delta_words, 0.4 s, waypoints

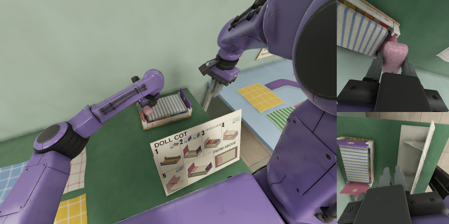R 189 353 381, 1 100 1, 61 0 -80, 13. L -121 488 413, -32 93 17, -73 -13 -67, 44. Base. Head -18 52. Camera 686, 0 79 62, 100 0 0

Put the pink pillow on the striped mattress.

R right 1 tipaway 0 L right 25 down 40 away 60 cw 18 close 1
